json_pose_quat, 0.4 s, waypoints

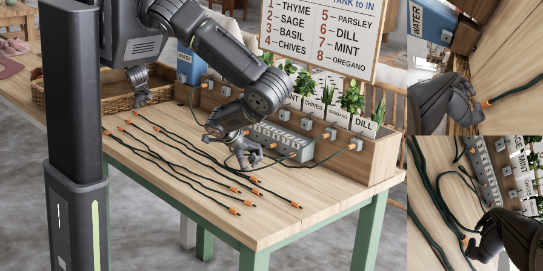R 348 -261 33, 6 -40 -91, 99 15 0, 9, tips 15 24 91, 15 55 91, 5 36 62, -8 34 56, -18 34 49. L 370 379 34, -15 38 -91, -94 -35 0, 8, tips 15 -25 90, 15 -55 92, 6 -37 62, -8 -34 55, -18 -33 50. Base. Camera -812 -1364 826, 60 69 -39, 76 -64 4
{"right": {"position": [0.348, -0.261, 0.033], "rotation": [0.156, 0.638, 0.741, -0.135], "gripper": 0.009, "thumb": [0.015, 0.024, 0.091], "index": [0.015, 0.055, 0.091], "middle": [0.005, 0.036, 0.062], "ring": [-0.008, 0.034, 0.056], "little": [-0.018, 0.034, 0.049]}, "left": {"position": [0.370, 0.379, 0.034], "rotation": [0.118, -0.804, 0.557, 0.173], "gripper": 0.008, "thumb": [0.015, -0.025, 0.090], "index": [0.015, -0.055, 0.092], "middle": [0.006, -0.037, 0.062], "ring": [-0.008, -0.034, 0.055], "little": [-0.018, -0.033, 0.050]}, "base": [0.000, 0.000, 0.000]}

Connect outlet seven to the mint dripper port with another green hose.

{"right": {"rotation": [0.156, 0.639, 0.741, -0.135], "thumb": [0.014, 0.024, 0.090], "index": [0.014, 0.055, 0.091]}, "left": {"position": [0.366, 0.371, 0.033], "rotation": [0.145, -0.694, 0.689, 0.149], "thumb": [0.015, -0.024, 0.090], "index": [0.014, -0.055, 0.092], "ring": [-0.008, -0.034, 0.054], "little": [-0.017, -0.033, 0.050]}}
